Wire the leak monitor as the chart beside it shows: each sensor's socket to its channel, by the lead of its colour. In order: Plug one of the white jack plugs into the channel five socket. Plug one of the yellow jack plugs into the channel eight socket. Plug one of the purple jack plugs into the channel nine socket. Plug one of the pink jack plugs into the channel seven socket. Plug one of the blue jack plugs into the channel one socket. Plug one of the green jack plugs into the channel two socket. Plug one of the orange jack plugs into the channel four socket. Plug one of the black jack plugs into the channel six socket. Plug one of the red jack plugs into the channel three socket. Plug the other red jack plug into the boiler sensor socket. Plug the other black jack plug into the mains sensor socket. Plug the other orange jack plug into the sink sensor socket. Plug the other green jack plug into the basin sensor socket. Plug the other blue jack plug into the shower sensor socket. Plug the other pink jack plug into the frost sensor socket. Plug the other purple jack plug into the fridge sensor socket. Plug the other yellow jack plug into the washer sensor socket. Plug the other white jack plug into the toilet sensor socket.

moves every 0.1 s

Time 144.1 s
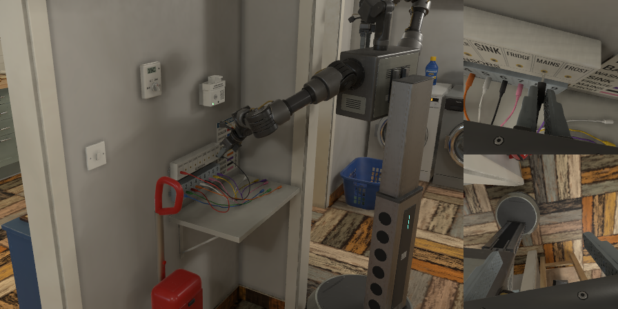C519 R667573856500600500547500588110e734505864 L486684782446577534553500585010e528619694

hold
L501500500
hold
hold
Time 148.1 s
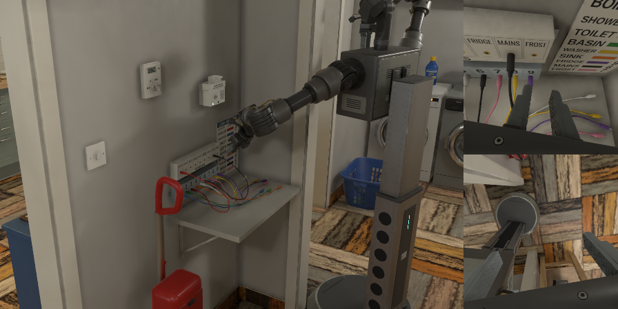C519 R667573855500600500547500588110e734505864 L501682787455577546572500570024e528617692

L546509510500519500500
L545511510500519500500
L545514510501520500500
L544517510501520500500
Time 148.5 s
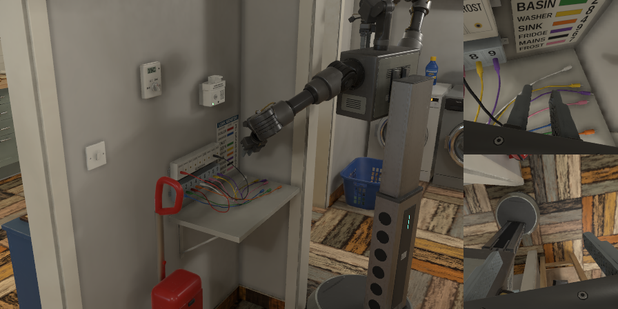C519 R667573856500600500547500588110e734505864 L519687791469577556588500548024e531620689

L541521508500520500500
L539524508500520500500e506513502
L537528508500520499500
L536531507500520499500
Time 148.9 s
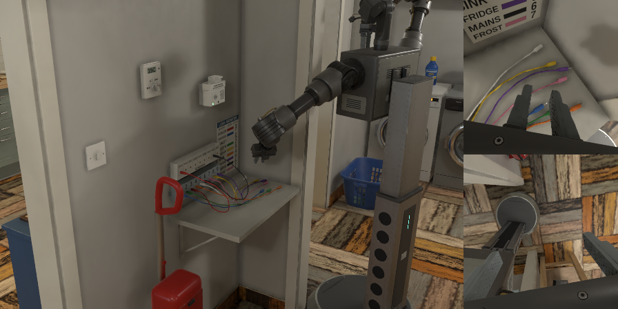C519 R667573855500600500547500588110e734505864 L535697794486577563598500522024e533625689

L535533506500519500500
L535534506500519500500
L535533506500519500500
L534534506500520500500
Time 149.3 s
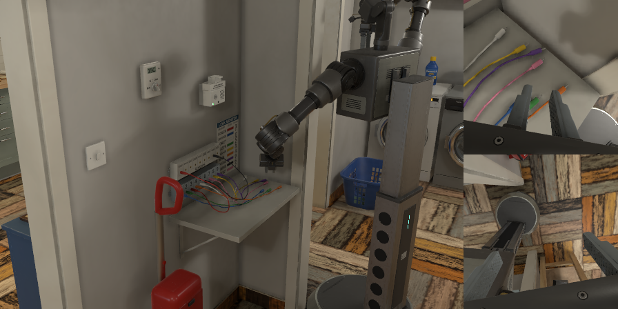C519 R667573855500600500547500588110e734505864 L549711796503577564600500495024e537634692

L531536507500520500500
L525536510500519500500
L516531511500516500500
L510525509500512500500
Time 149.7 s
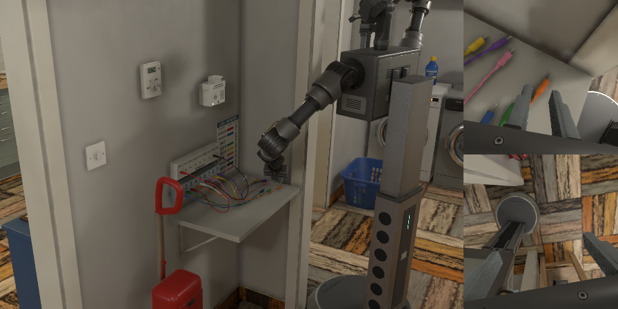C519 R667573856500600500547500588110e734505864 L558725800519576562595500470024e540642700

L504514506500507500500
hold
hold
hold
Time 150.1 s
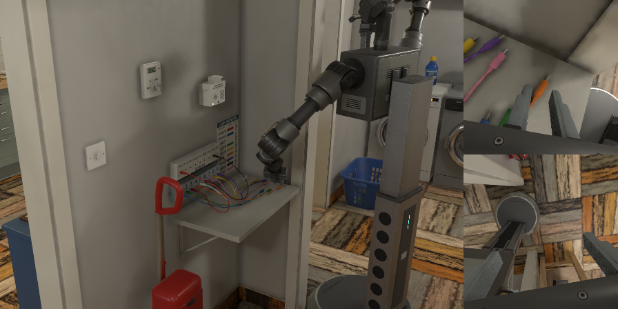C519 R667573855500600500547500588110e734505864 L559727801522577561594500466024e541644704

hold
hold
L500500499
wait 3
L502507503
L503513507
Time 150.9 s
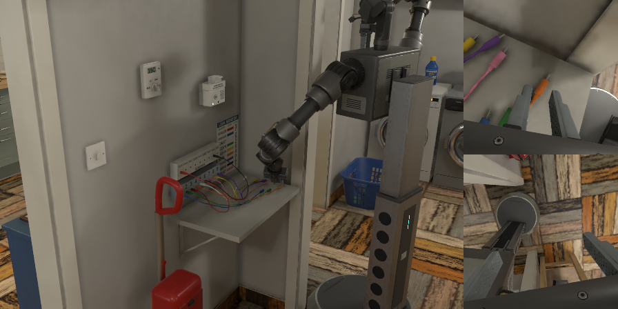C519 R667573855500600500547500588110e734505864 L559728801521577561594500466024e541645704

L505515509
L503513509
L502509506
L501504503
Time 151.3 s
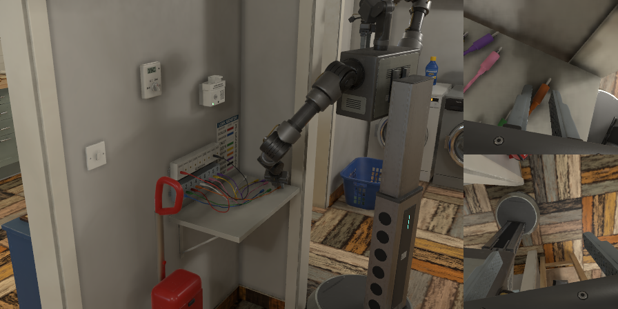C519 R667573856500600500547500588110e734505864 L561733804522577561594500466024e543649708

hold
L500501500
L500500500500500500475
hold
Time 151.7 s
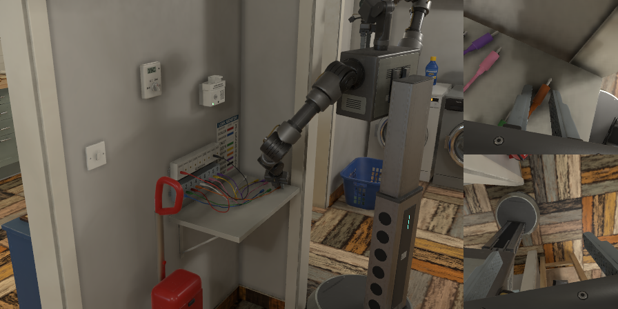C519 R667573855500600500547500588110e734505864 L561734804521577561594500466019e544649708

hold
hold
hold
hold
hold
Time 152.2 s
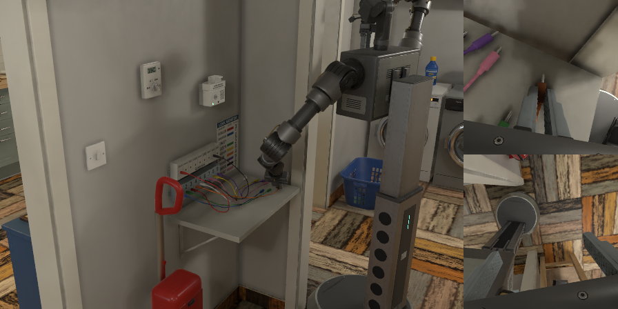C519 R667573855500600500547500588110e734505864 L561734804521577561594500466010e543649708

L498485499500497500500
L495469498500494500500e490485487
L490455495500489500500
L487448493500484499500
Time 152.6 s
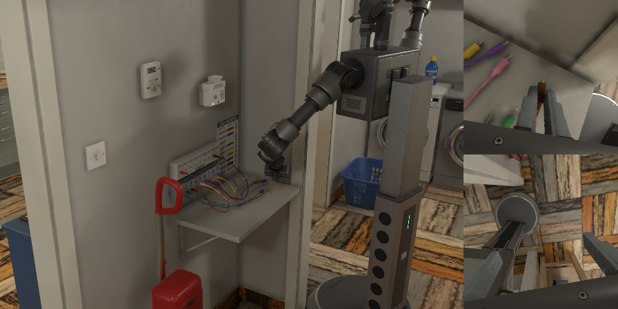C519 R667573856500600500547500588110e734505864 L558723803516577562597500474010e540644703

L483444491500481499500
L480444490500481500500
L475449487500481500500
L469454483500480500500
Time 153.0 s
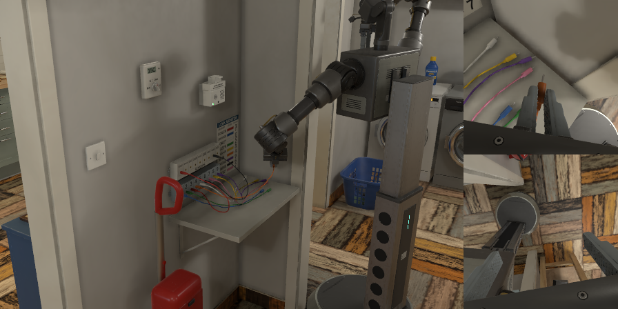C519 R667573855500600500547500588110e734505864 L551701799500577564600500500010e536633694

L461460478500479500500
L457467475500480500500
L453473472501481500500
L451477470500481500500
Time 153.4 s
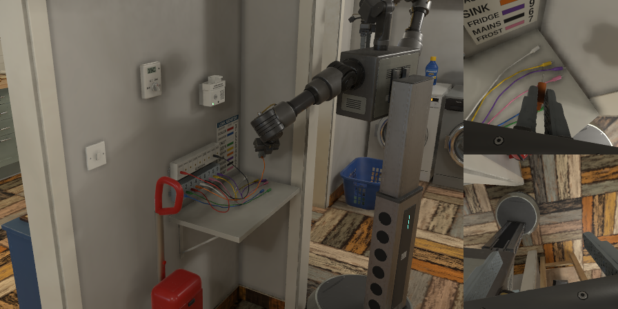C519 R667573855500600500547500588110e734505864 L533687790482577562596500528010e532618685

L450482469500481500500
L449486469500481500500
L448490468500481500500
L448493467500481501500
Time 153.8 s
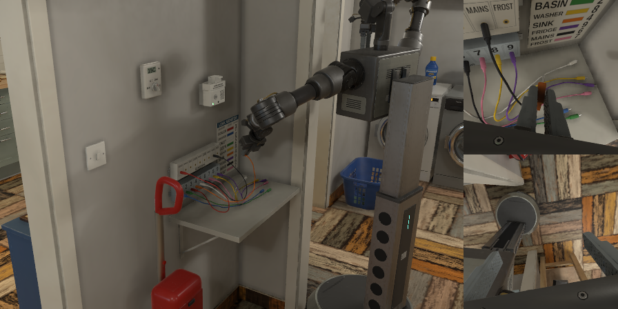C519 R667573855500600500547500588110e734505864 L513681778467577555585499553010e531605679

L448497466500480501500
L447500467500480500500
L448505475499480500500
L448509485499481500500
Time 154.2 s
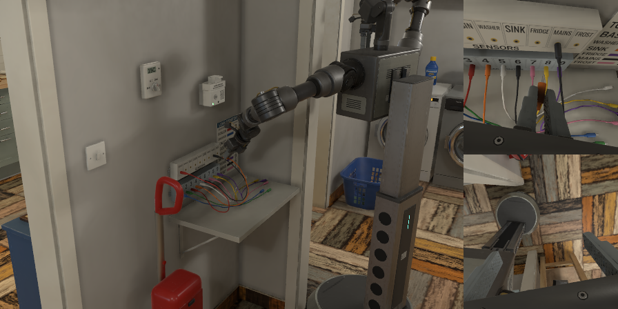C519 R667573855500600500547500588110e734505864 L494680766455577546570499571010e531600677

L457513499500484500500e494524518
L469513507500488500500
L483509508499493501500
hold
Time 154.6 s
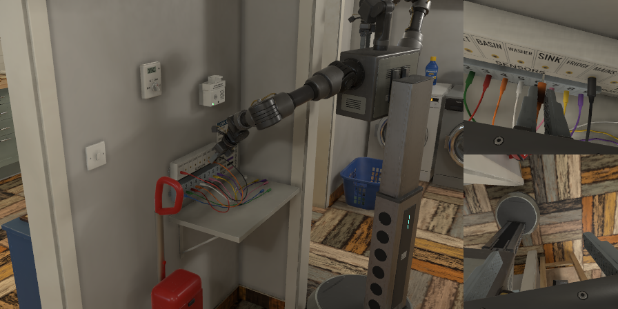C519 R667573856500600500547500588110e734505864 L477685766446577535553499585010e529609684

L501500500500499500500
hold
L501499500500500500500
hold
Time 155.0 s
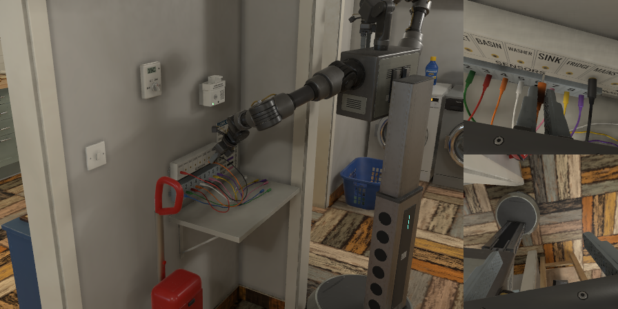C519 R667573855500600500547500588110e734505864 L478685766446577534553500585010e529609684

hold
hold
L500500500
hold
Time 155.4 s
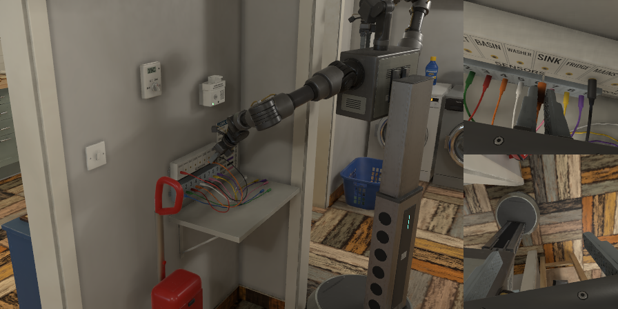C519 R667573856500600500547500588110e734505864 L477685767446577534553500585010e529609684

hold
hold
hold
hold
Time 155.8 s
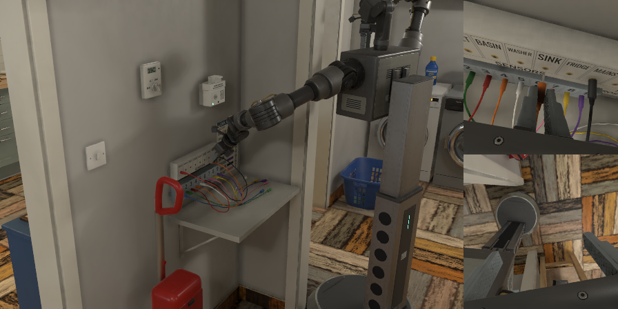C519 R667573855500600500547500588110e734505864 L477685766446577534553500585010e529609684

hold
hold
L498499501
L496498503
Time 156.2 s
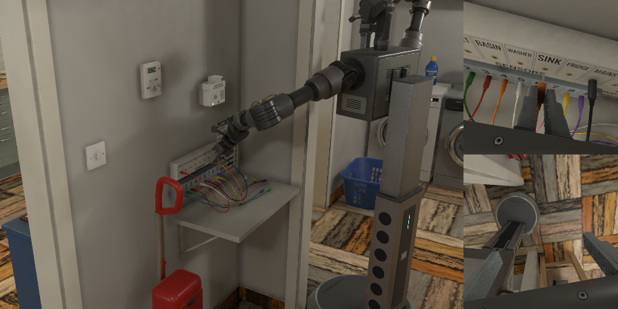C519 R667573855500600500547500588110e734505864 L477685767446577534553500585010e529609684

L494498504
L493499505
L491500505
L490500506
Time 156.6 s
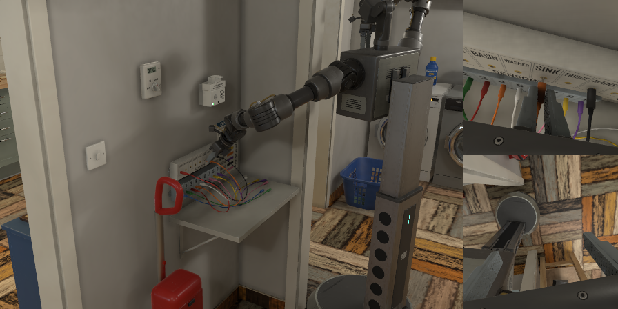C519 R667573855500600500547500588110e734505864 L474685769446577534553500585010e529611686

L489500507
L489500507
L489500507
L490500506
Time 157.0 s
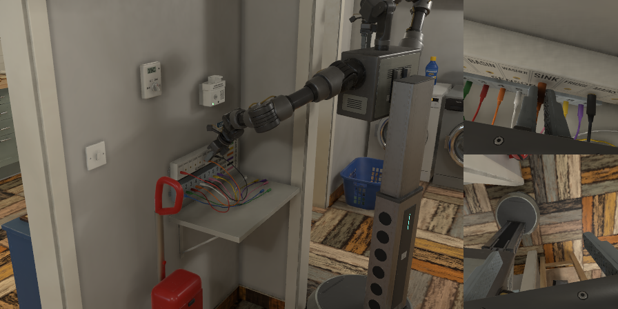C519 R668572855500600500547500588110e734505864 L472685769447578533553500585010e528613688

L489500506
L490500506
L493500504
L497500502
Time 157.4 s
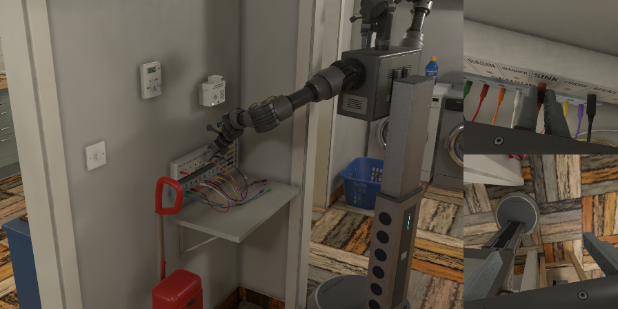C519 R668573855500600500547500588110e734505864 L472685769447578533553500585010e528613689

L499500501
L500500500
hold
L500500501
hold
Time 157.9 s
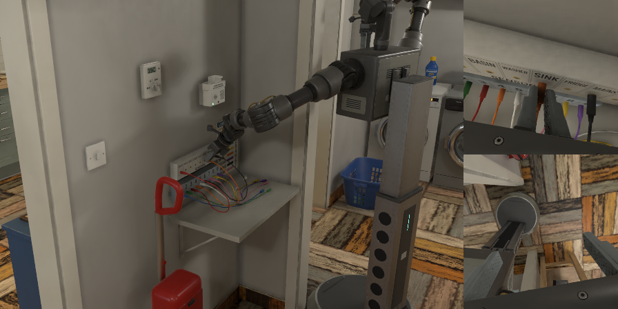C519 R667573855500600500547500588110e734505864 L472685769446577534553500585010e528612688

hold
L500500501500500501512
hold
hold
L501500500
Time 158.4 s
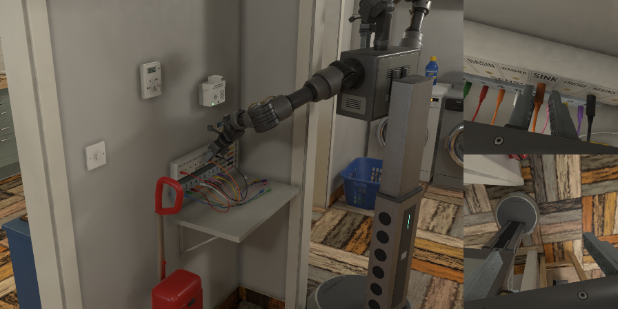C519 R667573856500600500547500588110e734505864 L472685770445577534553500585022e528612688

L505495499500502500500
L512486499500504500500
L521484502500509500500
L530492508500515500500
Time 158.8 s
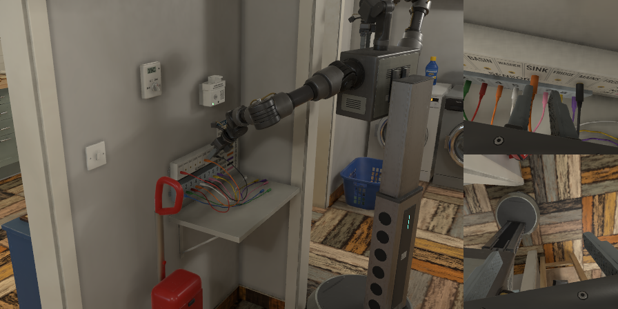C519 R667573855500600500547500588110e734505864 L478680770448577538560501580022e529608685

L536501513500519500500
L538505514500520501500
L537506514500521501500
L536507513499521501500
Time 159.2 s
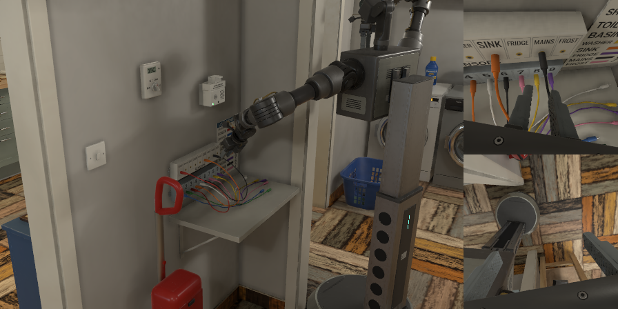C519 R667573855500600500547500588110e734505864 L493682775460576551580502560022e530606681

L535508512499521501500
L535511512500521501500
L533513511500520500500
L533515511500520500500
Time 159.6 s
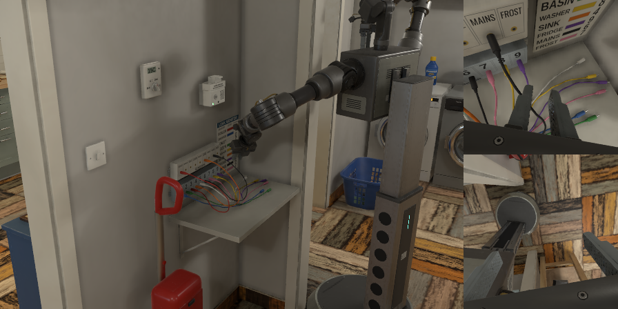C519 R667573855500600500547500588110e734505864 L507687780475576560594503535022e531608680

L532517511500521501500
L531521510500521501500
L529523509500521501500
L527525509500520501500
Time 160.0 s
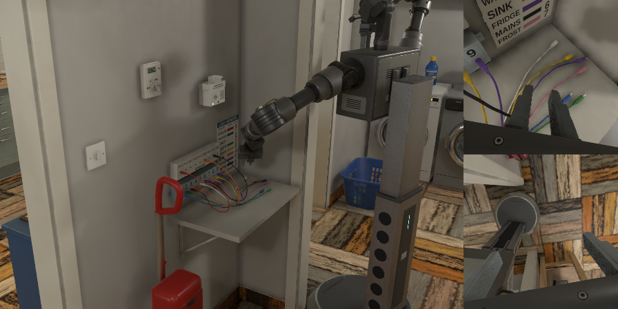C519 R667573855500600500547500588110e734505864 L518694783490576564599505510022e532613682

L526526508500520501500e500517512
L527528508500521501500
L526528507500521501500
L525527507500520501500
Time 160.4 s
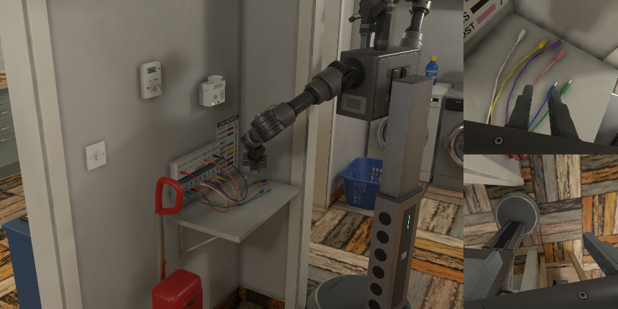C519 R667573855500600500547500588110e734505864 L530707786510576564597506478022e532621688

L525528506500520501500
L525528507500520501500
L524529507500520501500
L521529508500520501500
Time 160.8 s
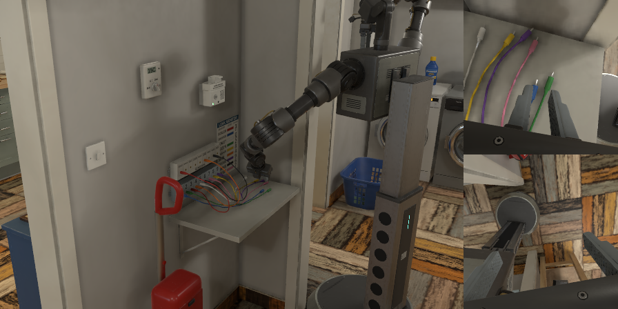C519 R667573855500600500547500588110e734505864 L540718789526576560587508452022e533630695

L517528508500519501500
L512524508500516501500
L506516505500510500500
L503507502500505500500
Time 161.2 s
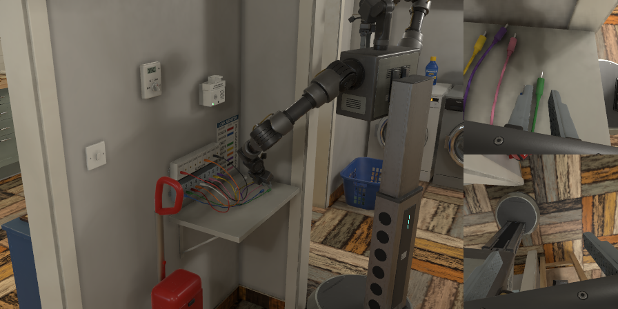C519 R667573856500600500547500588110e734505864 L544727791536576554577509436022e533636706

L501502500
hold
hold
L501503502498500498500
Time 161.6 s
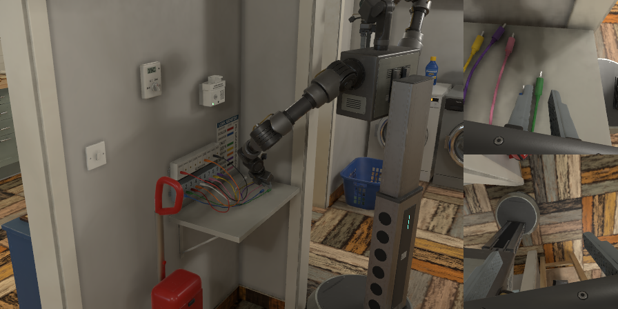C519 R667573855500600500547500588110e734505864 L545727791537576553576508435022e533636707

L502507505496501496500
L503510507495501495500
L504510508496501496500
L506511507
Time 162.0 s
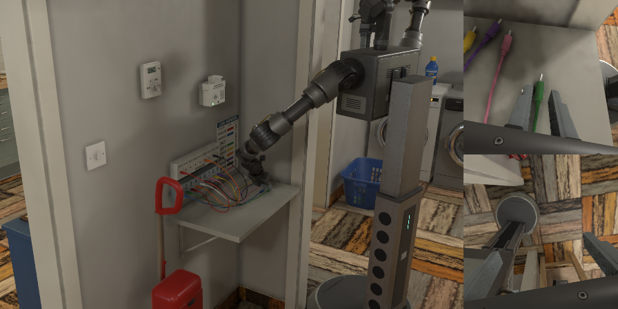C519 R667573856500600500547500588110e734505864 L546731794542577548575500434022e533639713

L505510506
L504507504
L502504502
hold
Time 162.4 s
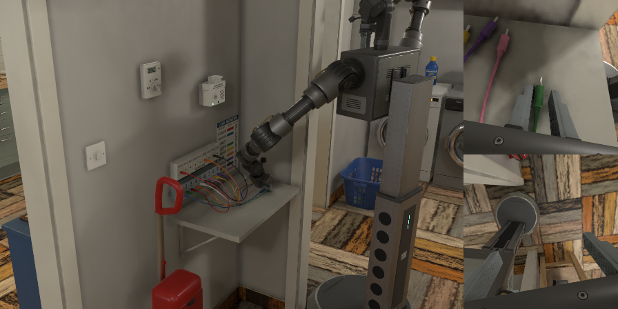C519 R667573855500600500547500588110e734505864 L548734795542577548575500434022e534641716

hold
L500500500500500500478
hold
hold
hold
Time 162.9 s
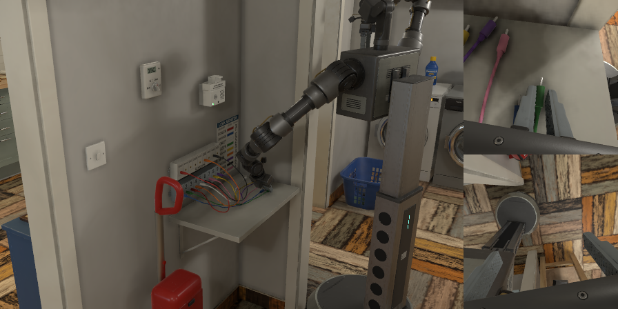C519 R667573855500600500547500588110e734505864 L548734795542577548575500434011e534641716

hold
hold
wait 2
L498485499500497500500
L495469498500493500500
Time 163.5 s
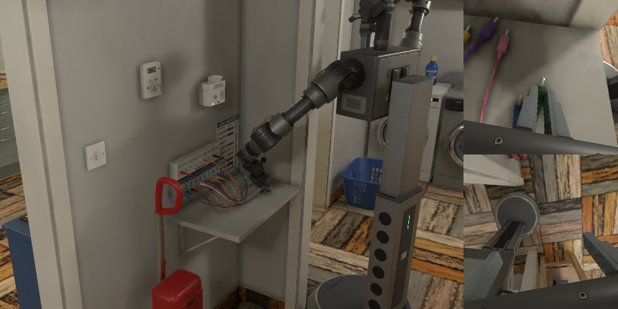C519 R667573856500600500547500588110e734505864 L547732795542577549576500435010e534640715

L491457496500487500500
L489454494500483499500
L487452493501480499500e495471462
L486452493501479500500e496470465
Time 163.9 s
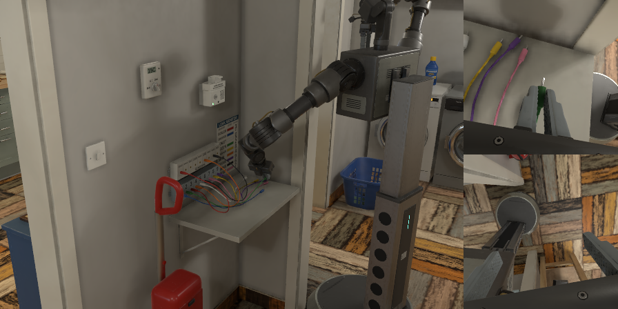C519 R667573855500600500547500588110e734505864 L543714793530577556588500453010e531631701

L484454491500479500500
L481458489500480500500
L476463485500480500500
L472467482501479500500
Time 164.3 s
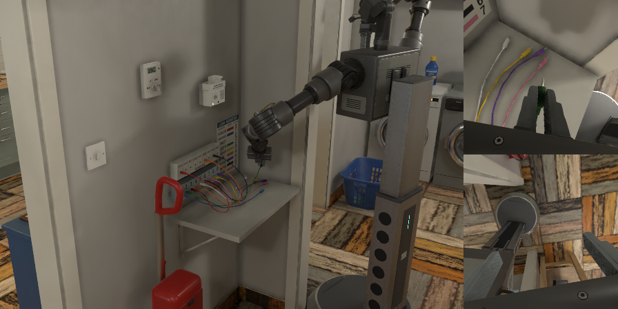C519 R667573856500600500547500588110e734505864 L535697789512577562598500480010e530618689

L467472477501479500500
L464477474500480500500
L461480472500480500500
L461482472500479500500
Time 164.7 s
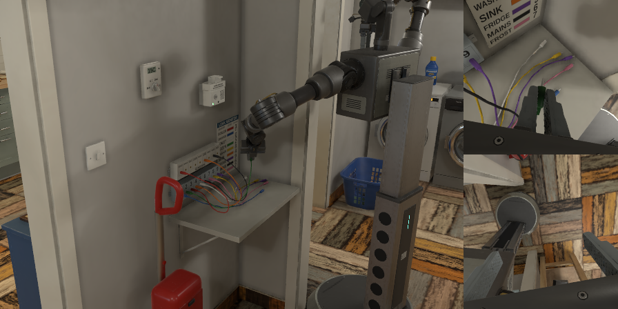C519 R667573855500600500547500588110e734505864 L521686779494577564600500509010e531605679

L460484470500479500500
L459487469500479500500
L458490468500480500500
L458493468500480500500
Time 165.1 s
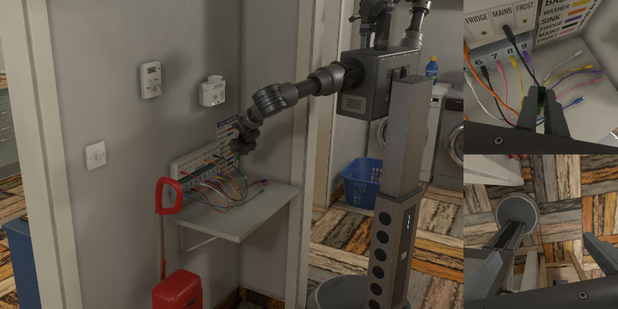C519 R667573855500600500547500588110e734505864 L504681767476577560593500537010e532593674

L458495468500479500500
L458498467500479500500
L458500468499479501500
L458502470499479501500
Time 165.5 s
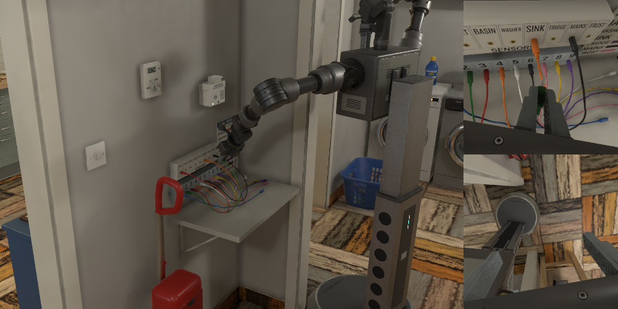C519 R667573855500600500547500588110e734505864 L487680755460577550578499562010e533588673

L458505480500479500500
L461510491500480500500
L467513502500483500500
L475513508499487500500
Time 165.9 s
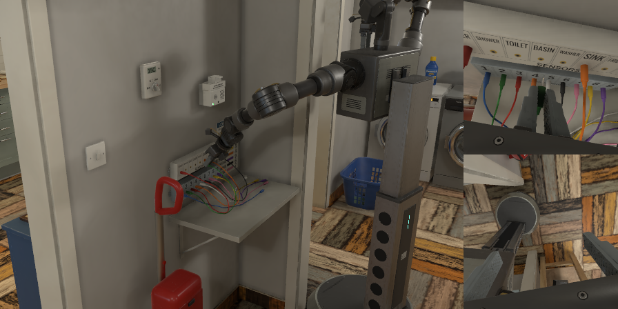C519 R667573855500600500547500588110e734505864 L471683750448577538558499581010e531596676

L486507507499493500500
L495502503
hold
hold
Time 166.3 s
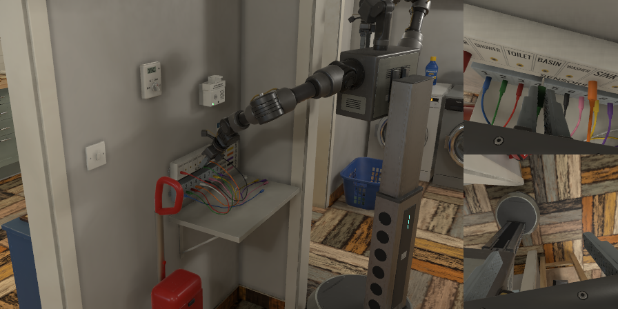C519 R667573856500600500547500588110e734505864 L467685752446577534553500585010e531602678

L501500500
hold
hold
hold
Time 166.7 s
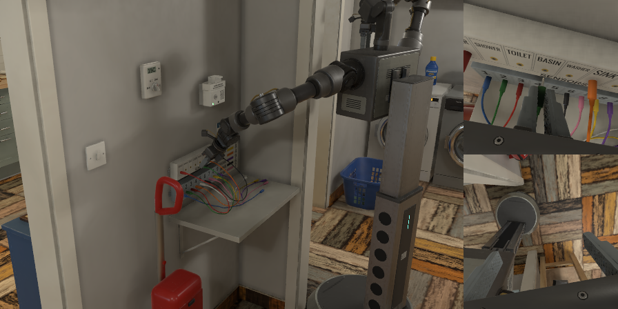C519 R667573855500600500547500588110e734505864 L467685752446577534553500585010e531602678

L500500500
hold
hold
hold
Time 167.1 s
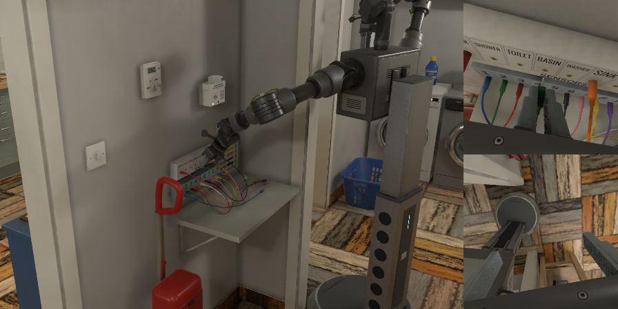C519 R667573855500600500547500588110e734505864 L467685752446577534553500585010e531602679

hold
L498499502
L496498504
L494499505
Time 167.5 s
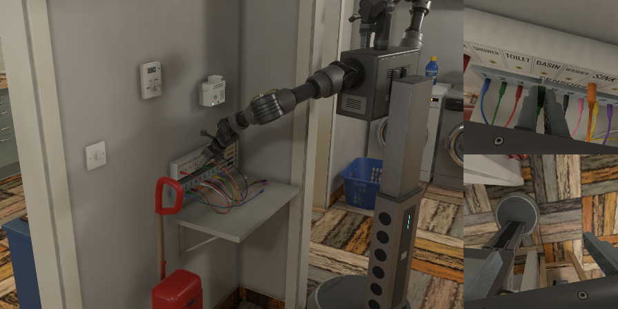C519 R667573855500600500547500588110e734505864 L466685753446577534553500585010e530602679

L493500505
L491500505
L490499506500499501500
L489500507
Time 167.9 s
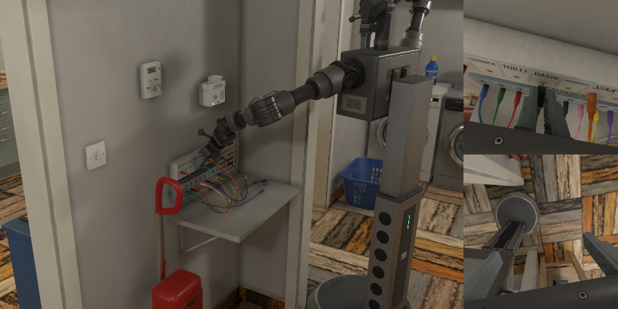C519 R667573855500600500547500588110e734505864 L463685754445577533552500585010e530605681

L489500507
L489499507
L488500507501500501500
hold
